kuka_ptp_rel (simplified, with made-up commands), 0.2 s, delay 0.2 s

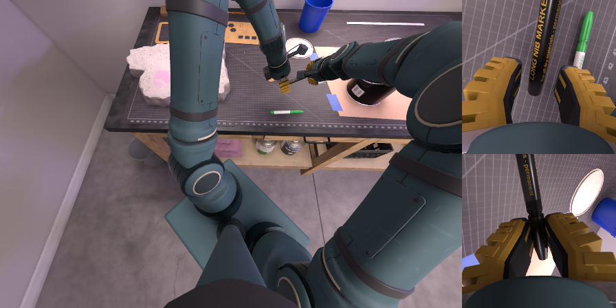R joints -42 50 -16 89 23 14 32, 617 191 142, 46 47 -76, 23 76 61, 10. L joints -6 23 -24 115 30 28 101, 542 250 98, 33 -32 -89, -61 -79 5, 34. Torso joints 111. Camera 48 41 579, 25 26 -93, 73 -69 0

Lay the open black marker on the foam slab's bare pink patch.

R: GRIP(4.3)
L: PTP_REL {A1 -0.10, A2 0.04, A3 0.23, A4 -0.04, A5 0.14, A6 -0.53, A7 -0.09}
L: GRIP(32.0)
